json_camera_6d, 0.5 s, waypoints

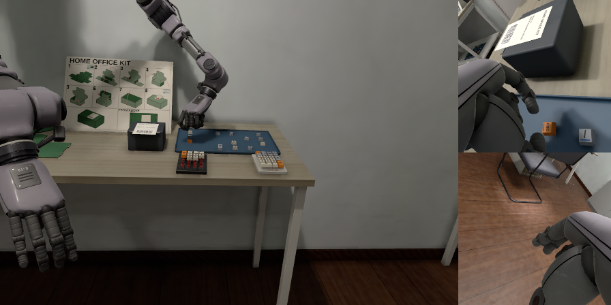R -297 146 568, -6 92 38, 70 31 -64, 96, tips 15 -12 123, 26 105 124, 5 106 125, -16 106 122, -40 102 103. L -139 -82 1276, -6 93 37, 70 -23 68, 12, tips 15 -27 109, 23 -65 110, 5 -43 74, -11 -40 66, -27 -38 59. Base. Camera 460, 6 -92 -38
{"right": {"position": [-0.297, 0.146, 0.568], "rotation": [0.707, -0.224, 0.671, 0.705, 0.308, -0.639], "gripper": 0.096, "thumb": [0.015, -0.012, 0.123], "index": [0.026, 0.105, 0.124], "middle": [0.005, 0.106, 0.125], "ring": [-0.016, 0.106, 0.122], "little": [-0.040, 0.102, 0.103]}, "left": {"position": [-0.139, -0.082, 1.276], "rotation": [-0.715, -0.297, 0.633, 0.697, -0.230, 0.679], "gripper": 0.012, "thumb": [0.015, -0.027, 0.109], "index": [0.023, -0.065, 0.110], "middle": [0.005, -0.043, 0.074], "ring": [-0.011, -0.040, 0.066], "little": [-0.027, -0.038, 0.059]}, "base": [0.000, 0.000, 0.000]}

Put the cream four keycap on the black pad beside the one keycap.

{"right": {"position": [-0.297, 0.146, 0.568], "rotation": [0.707, -0.223, 0.671, 0.705, 0.308, -0.639], "gripper": 0.096, "thumb": [0.015, -0.012, 0.123], "index": [0.026, 0.105, 0.124], "middle": [0.005, 0.106, 0.125], "ring": [-0.016, 0.106, 0.122], "little": [-0.040, 0.102, 0.103]}, "left": {"position": [-0.156, -0.096, 1.366], "rotation": [-0.323, -0.379, 0.867, 0.944, -0.066, 0.323], "gripper": 0.012, "thumb": [0.015, -0.027, 0.109], "index": [0.022, -0.066, 0.110], "middle": [0.005, -0.043, 0.074], "ring": [-0.011, -0.040, 0.066], "little": [-0.027, -0.038, 0.060]}, "base": [0.000, 0.000, 0.000]}
